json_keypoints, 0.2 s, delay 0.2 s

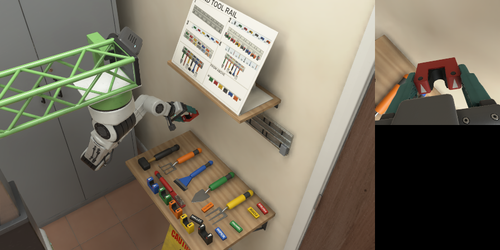R 774 223 265, 79 0 -61, 55 -42 72, 69. Base. Camera 54 -841 1375, 41 61 -68, 83 -56 0
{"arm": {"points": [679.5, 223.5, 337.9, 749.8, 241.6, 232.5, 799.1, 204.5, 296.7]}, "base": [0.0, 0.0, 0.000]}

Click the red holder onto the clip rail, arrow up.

{"arm": {"points": [662.6, 198.8, 367.6, 760.5, 231.5, 294.6, 783.2, 171.5, 341.4]}, "base": [0.1, 0.0, 0.000]}
